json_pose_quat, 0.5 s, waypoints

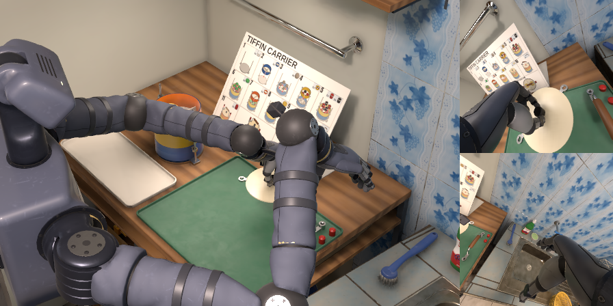R 569 -227 392, 0 0 -100, 100 0 0, 96, tips 15 -12 123, 21 106 124, 4 106 125, -13 107 122, -28 104 102. L 641 111 136, 4 2 -100, -85 -52 -4, 8, tips 15 -29 124, 16 -61 125, 6 -44 67, -10 -40 59, -21 -40 54. Base. Camera -93 -1064 1332, 36 69 -63, 88 -47 -1
{"right": {"position": [0.569, -0.227, 0.392], "rotation": [0.000, -0.707, -0.707, 0.000], "gripper": 0.096, "thumb": [0.015, -0.012, 0.123], "index": [0.021, 0.106, 0.124], "middle": [0.004, 0.106, 0.125], "ring": [-0.013, 0.107, 0.122], "little": [-0.028, 0.104, 0.102]}, "left": {"position": [0.641, 0.111, 0.136], "rotation": [0.018, -0.871, 0.490, -0.012], "gripper": 0.008, "thumb": [0.015, -0.029, 0.124], "index": [0.016, -0.061, 0.125], "middle": [0.006, -0.044, 0.067], "ring": [-0.010, -0.040, 0.059], "little": [-0.021, -0.040, 0.054]}, "base": [0.000, 0.000, 0.000]}

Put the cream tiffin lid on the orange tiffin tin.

{"right": {"position": [0.569, -0.228, 0.392]}, "left": {"position": [0.629, 0.159, 0.239], "rotation": [0.018, -0.819, 0.573, -0.011], "gripper": 0.000, "thumb": [0.017, -0.044, 0.120], "index": [0.018, -0.047, 0.121], "middle": [0.006, -0.045, 0.062], "ring": [-0.010, -0.041, 0.057], "little": [-0.021, -0.042, 0.051]}}
